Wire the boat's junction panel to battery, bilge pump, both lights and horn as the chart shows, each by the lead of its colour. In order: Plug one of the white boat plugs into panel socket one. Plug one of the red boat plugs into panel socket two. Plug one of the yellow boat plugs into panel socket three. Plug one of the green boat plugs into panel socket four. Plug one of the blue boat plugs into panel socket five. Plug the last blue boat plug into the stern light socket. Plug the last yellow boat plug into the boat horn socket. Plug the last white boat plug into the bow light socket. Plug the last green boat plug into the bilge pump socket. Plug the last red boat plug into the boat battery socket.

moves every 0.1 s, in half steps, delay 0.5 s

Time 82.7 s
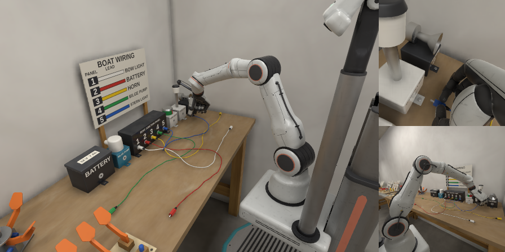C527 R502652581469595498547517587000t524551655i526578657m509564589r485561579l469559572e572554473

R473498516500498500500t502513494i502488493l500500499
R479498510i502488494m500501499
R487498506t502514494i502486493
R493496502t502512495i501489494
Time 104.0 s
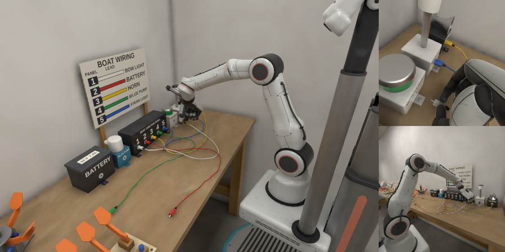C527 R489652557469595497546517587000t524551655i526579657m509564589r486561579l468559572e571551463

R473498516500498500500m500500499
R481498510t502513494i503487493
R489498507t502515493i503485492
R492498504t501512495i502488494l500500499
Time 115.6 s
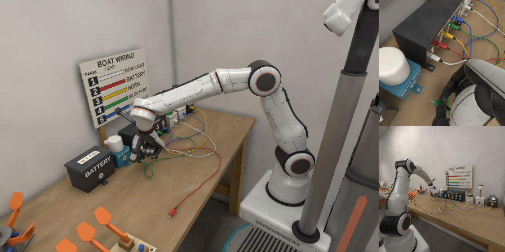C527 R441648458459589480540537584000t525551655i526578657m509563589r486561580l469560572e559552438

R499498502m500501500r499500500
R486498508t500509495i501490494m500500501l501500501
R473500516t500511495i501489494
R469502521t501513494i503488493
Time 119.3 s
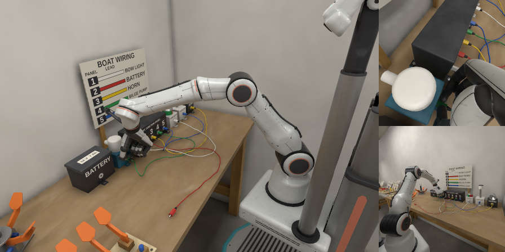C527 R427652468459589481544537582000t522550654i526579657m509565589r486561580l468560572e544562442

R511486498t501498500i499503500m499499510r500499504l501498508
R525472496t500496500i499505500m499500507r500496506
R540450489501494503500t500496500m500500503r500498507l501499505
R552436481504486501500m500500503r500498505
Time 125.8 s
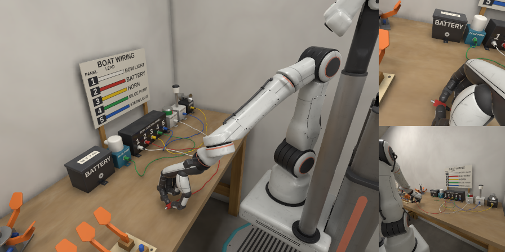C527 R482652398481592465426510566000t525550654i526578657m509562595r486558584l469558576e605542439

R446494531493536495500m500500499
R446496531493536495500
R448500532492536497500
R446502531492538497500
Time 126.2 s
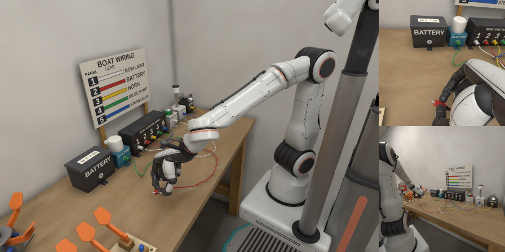C527 R472641403476591465446517582000t525550655i526578657m509563590r486560580l469559573e598542437

R447504529493536495500
R446506531493536495500
R446508531492536497500
R446512531492536497500
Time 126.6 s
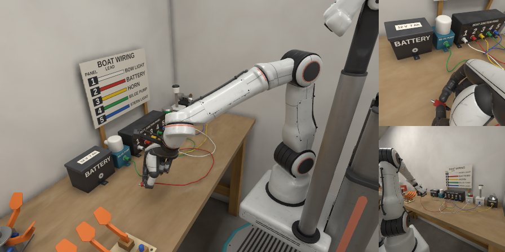C527 R458639411470590468474525593000t525551655i527578657m509564589r486561580l469559573e585543432

R443518533493536495500
R441526532493534495500
R443534533492534497500
R446538531492530499500
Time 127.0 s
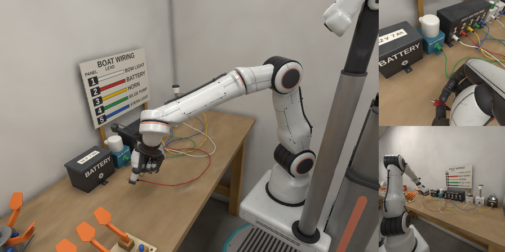C527 R446640418465589472502531595000t525551655i527578657m509564589r486561580l469559573e570548429

R454532528496520501500
R465522519497510501500
R484508509499502502500
R497500503
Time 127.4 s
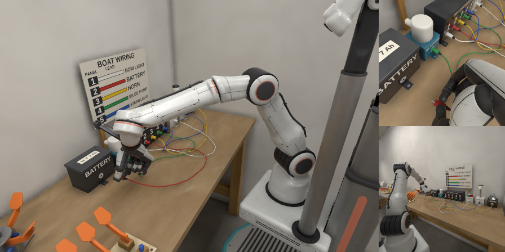C527 R435643424462589477526534590000t525551655i527578657m509564589r486561580l469559573e552556428

Rt501509496i501491496r500501499l500500499
Rt500506497i500494497
Rt500505498i500495498
hold
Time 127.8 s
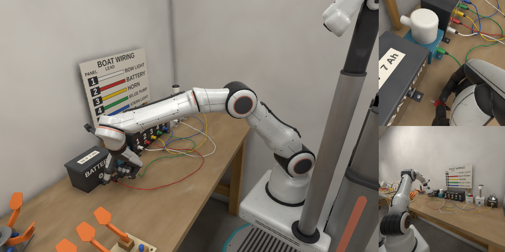C527 R422652431460589481544537581000t525551655i527578657m509564589r486561580l469559573e539567429

hold
R504496499i501495497
hold
R503496499
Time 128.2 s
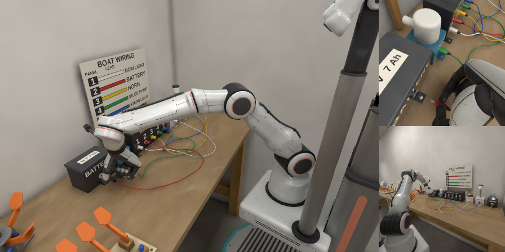C527 R422652431459589481544538582000t525551655i526578657m509564589r486561579l468559572e539567429

hold
hold
R488498510t501508496i501493496m500500501r500500501l501500501
R472500519499500497500t501511495i502490494
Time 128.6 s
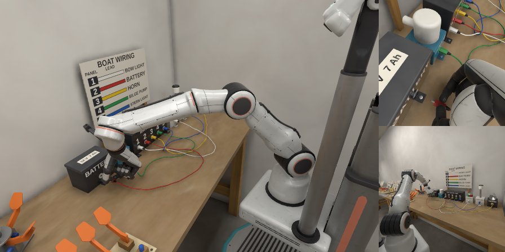C527 R422652431459589481544538582000t524551655i526578657m509564589r486561579l468559572e539567429

R466502522i502489494
R470502519t502514493i503487492
R480498514499498502500t502516492i503485491r500500499
R489498507t502518491i503483490
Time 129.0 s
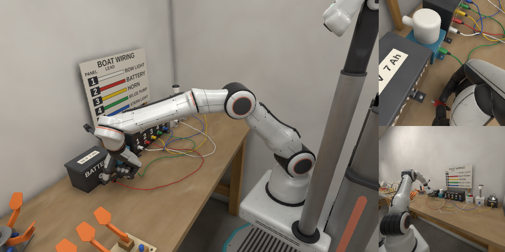C527 R422652431459589481544538582000t524550655i526578657m509564589r486561579l468559572e539567429

R494496504m500500499l500500499
R496496505501502503500t501513493i501487492m500500498r499501498l500501499
R494490504501502503500i498486491r499501499
Rt504515492i500484490l501500500
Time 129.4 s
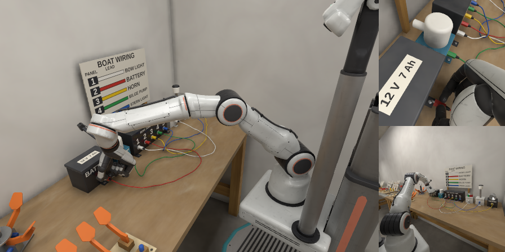C527 R415652435461590480544537582000t525551655i526578657m509564590r486561580l469559573e533574430

R501496503500502500500t505518491i504482489m500500501
R501496503t505520489i503480487
R499496504500502500500t506523488i505478486
R498496506500504500500t506524487i505477485
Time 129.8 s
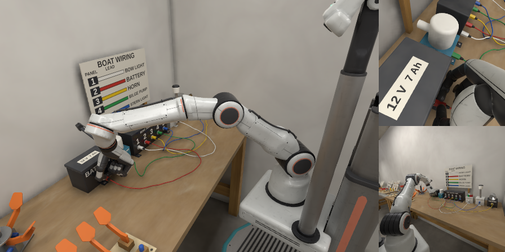C527 R413653436460590480544538582000t523552655i529578658m509564589r486561579l468559572e531576430

R495496507501506503500
R493496508501506503500
R492496510
R490496511
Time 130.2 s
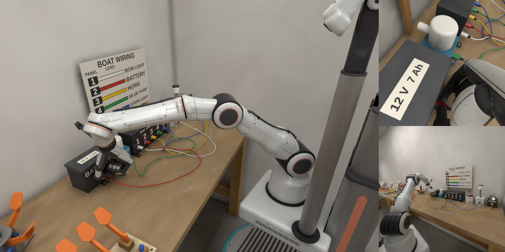C527 R413652436460590481545538581000t523551654i526578657m509564589r485562579l468560572e530576430

R489496513
R489496513
R492496510
Rt506523487
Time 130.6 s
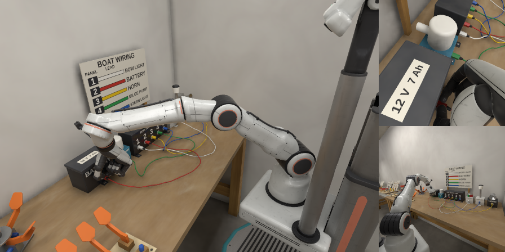C527 R412652436459589482548538580000t522551654i526578657m509564589r485562579l468560572e529578430

hold
hold
R501496504500494500500
R506498502500488500500
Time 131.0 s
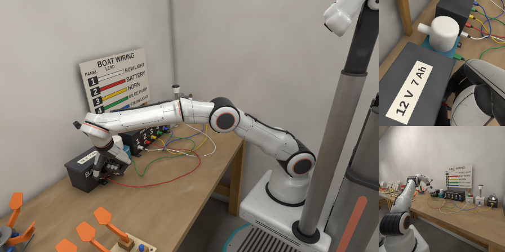C527 R411652437459590482548538579000t522552654i526578658m509564589r485562579l468560572e528580430

R508498501
Rt504518491i504482489
R504498501t501506497i501494497
R501498503t499500500i500501500l500500501
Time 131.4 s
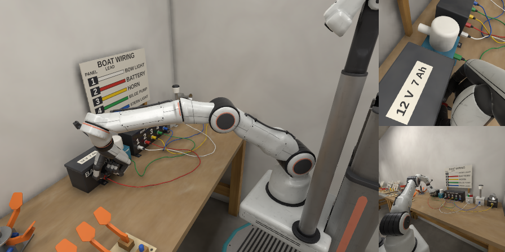C527 R410652437459589482548538579000t521552654i526579658m509564589r485562579l468560572e528580430

Rt499499500i500502500l500500501
Rt500498500i500502500l501500500
R502498501t500497500i500502500l501500500
Rt501494500i499507500m500499503r500499502l501499501
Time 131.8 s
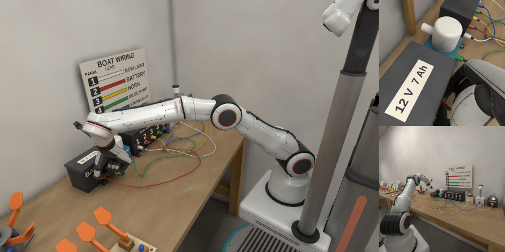C527 R411652437460589480543538582000t523551654i526578658m509564589r485562579l468560572e529577431

Rt502493500i499508499m500499508r500497507l500500504
Rt502497500m500499508r500498505l501498505
R509490499m500500509r500498508l502497508
R522476497t500497500i499505500m500499508r500498507
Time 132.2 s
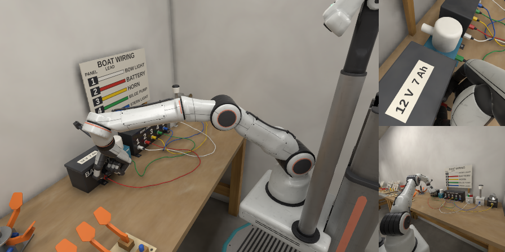C527 R411652437460590480544538582002t522549654i526580658m509564589r485562579l468560572e529578431

R537456492t500497500m500500503r500499506l500500504
R550436484m499500503l500500503
R561424484502500501500t501497500i500503499m499500503r500500502
R567420491504502506500t500492501i499508499
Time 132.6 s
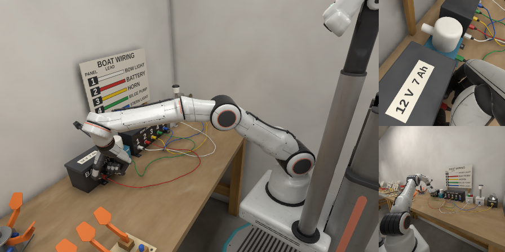C527 R411652437460590480544538582011t523543654i525588657m509563596r485559585l468559576e529578431

R573420499509506512500t496488508i497512508m500500501l501499501
R578420503513510517500t495487516i497515519
R580424504516512521500t499486518i499511518r500500501
R580426504518514521500t503485512i500514510
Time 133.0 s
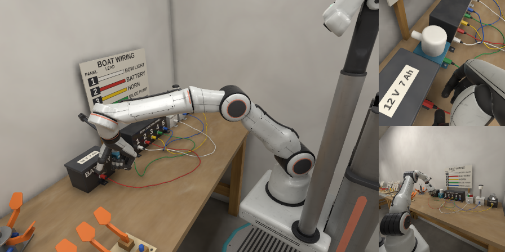C527 R419642435459589480543538582016t524541654i524593657m509562604r485558592l469556583e536570430

R579428505518514521500t501482506i500515504
R574430508516512521500t501487502i500512501
R565438509513510517500t501493500
R549452505509508512500t499498500
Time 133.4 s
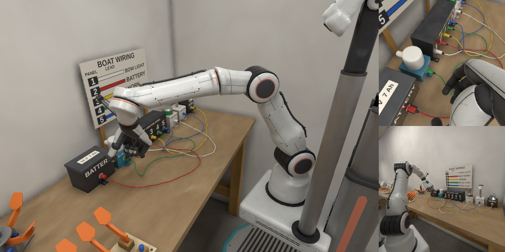C527 R434625435448585488543537582039t520526668i521610672m509562605r486557593l470555585e556554430

R531472503505506504500
R514488503t499500500
hold
R501498503500500500500
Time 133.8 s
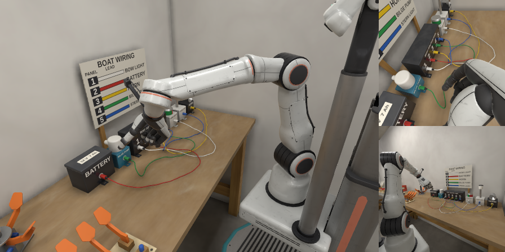C527 R448611437435576502543535583066t522507677i521626678m509562605r486557594l470555585e578545432

hold
R502498501
hold
hold
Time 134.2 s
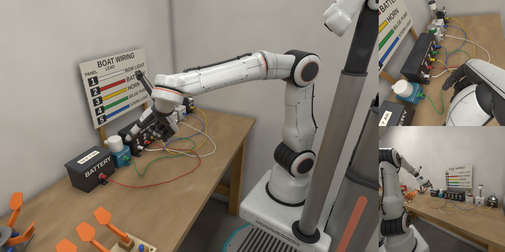C527 R455604438431572507545534583068t521505677i521627678m509562605r486557594l470555585e586543433

hold
hold
hold
hold
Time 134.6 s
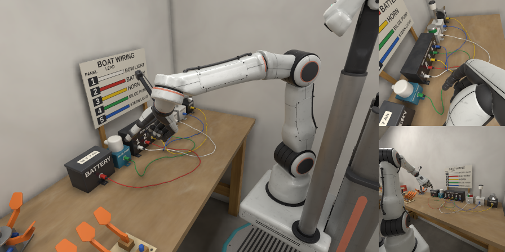C527 R454604438431572507545534583068t521506677i521627678m509562605r486557594l470555585e586543433

hold
hold
hold
hold
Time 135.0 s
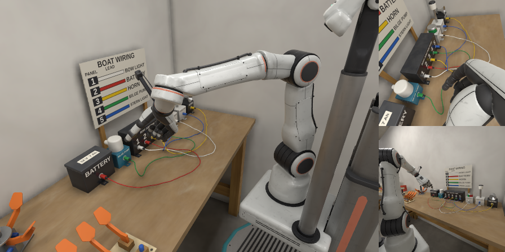C527 R454604438431572507545534583068t521506677i521627678m509562605r486557594l470555585e586543433

done
